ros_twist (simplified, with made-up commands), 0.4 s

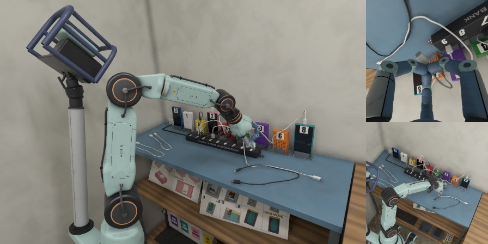R 485 -227 109, 52 -22 -82, 81 43 40, 2, tips 0 -7 131, 10 5 131, -8 4 132. Base. Camera -294 -567 527, 69 64 -34, 65 -75 -11

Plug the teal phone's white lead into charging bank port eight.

twist: {linear: {x: 0.081, y: 0.153, z: -0.015}, angular: {x: 0.51, y: -0.47, z: -0.36}}
gripper: {position: 0.000}
thumb: {thumb_x: 0.000, thumb_y: 0.000, thumb_z: 0.000}
index: {index_x: 0.000, index_y: 0.000, index_z: 0.000}
middle: {middle_x: 0.000, middle_y: 0.000, middle_z: 0.000}
cmd_vel: {linear: {x: 0.000, y: 0.000}, angular: {z: 0.000}}
